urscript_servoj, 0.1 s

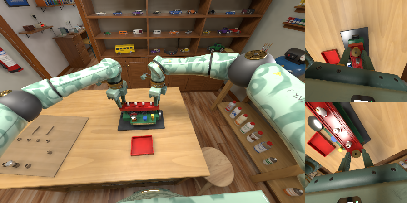R joints 100 12 -110 73 -105 88 -34, 530 -56 174, 0 0 -100, 91 -41 0, 34. L joints 83 26 -82 80 116 -112 156, 534 143 173, 0 0 -100, 92 -40 0, 34. Torso joints 394. Base. Camera 128 -5 592, 69 -5 -72, -7 -100 0
servoj([1.7510, 0.2058, -1.9142, 1.2687, -1.8251, 1.5429, -0.5884]) # right
rq_move(177) # right
servoj([1.4501, 0.4599, -1.4241, 1.3940, 2.0178, -1.9470, 2.7160]) # left
rq_move(177) # left
set_torso([0.394])
set_base([0.000, 0.000, 0.0000])

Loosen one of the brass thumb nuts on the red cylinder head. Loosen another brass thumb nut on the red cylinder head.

servoj([1.7815, 0.2149, -1.8870, 1.2787, -1.8309, 1.5938, -0.2773]) # right
servoj([1.4499, 0.4590, -1.3544, 1.4098, 2.0598, -2.0498, 2.4423]) # left
set_torso([0.393])
set_base([0.000, 0.000, -0.0002])
